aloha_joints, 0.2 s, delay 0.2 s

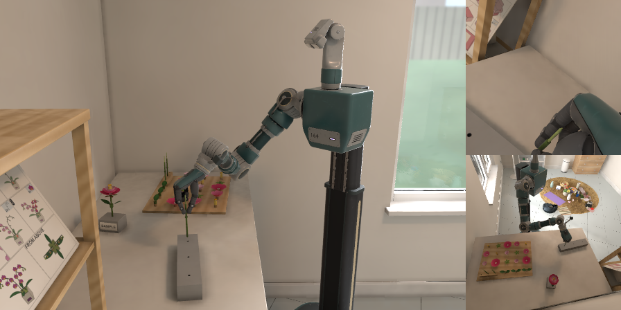R joints 28 28 -24 108 12 -88 56, 595 -176 164, 14 16 -98, 89 -44 6, 0, tips 15 39 124, 16 56 125, 7 44 66, -10 42 59, -21 41 53. Torso joints 758. Base. Camera 1376 856 727, -67 -69 -28, -72 69 0
[0.497, 0.491, -0.414, 1.887, 0.214, -1.540, 0.984, 0.00, 0.015, 0.039, 0.124, 0.016, 0.056, 0.125, 0.007, 0.044, 0.066, -0.010, 0.042, 0.059, -0.021, 0.041, 0.053, 0.758, 0.000, 0.000, 0.000]

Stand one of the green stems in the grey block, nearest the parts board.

[0.470, 0.487, -0.427, 1.895, 0.180, -1.508, 1.001, 0.00, 0.016, 0.044, 0.123, 0.017, 0.052, 0.124, 0.007, 0.044, 0.066, -0.010, 0.042, 0.059, -0.021, 0.041, 0.054, 0.758, 0.000, 0.000, 0.000]
